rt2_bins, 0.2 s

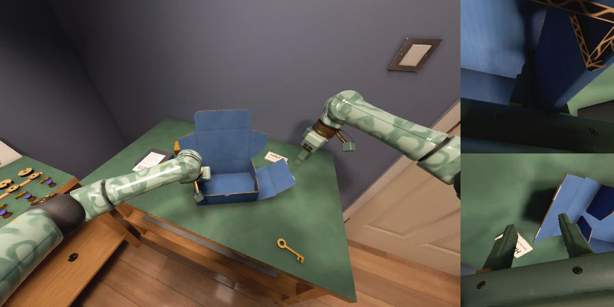R 558 -276 145, 0 22 -97, -62 76 17, 55. L 560 118 25, 42 1 -91, -6 100 -1, 16. Base. Camera 162 -3 542, 74 -2 -67, -2 -100 0

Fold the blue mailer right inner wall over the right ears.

0 129 113 102 137 133 81 135 128 128 128 128 128 128 219 128 128 128
